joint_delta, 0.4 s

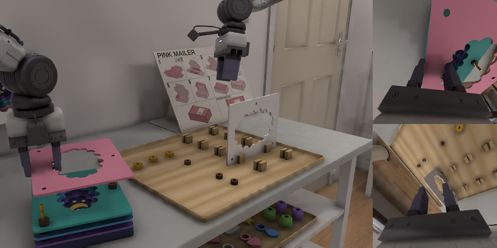R joints -53 41 -39 131 2 -59 1, -40 -164 239, -7 28 -96, 76 -61 -23, 34. L joints 11 59 -96 108 8 -48 57, 86 310 120, -1 -3 -100, -52 -86 3, 41. Torso joints 689. Base. Camera -508 675 400, 55 -78 -29, -81 -58 0

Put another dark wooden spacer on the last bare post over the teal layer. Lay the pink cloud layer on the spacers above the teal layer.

R494545422446313477438500 L502485487465482509512490 B500500500
